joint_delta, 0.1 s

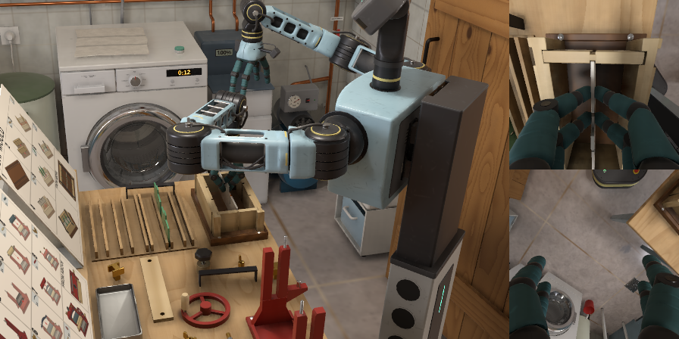R joints 84 35 -60 80 -100 115 132, 538 -206 229, 0 0 -100, 0 100 0, 112, tips 19 -66 131, 19 66 131, -19 66 131, -19 -66 131. L joints 88 34 -95 110 -96 86 -55, 420 84 73, 3 3 -100, -66 -75 -4, 0, tips 19 5 131, 19 -8 131, -19 -8 131, -19 6 130. Torso joints 703. Base. Camera -449 1347 955, 46 -75 -48, -84 -54 4

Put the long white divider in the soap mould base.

L494500495499492494500500t500479488i500532478m500532478r500471480 B500500500
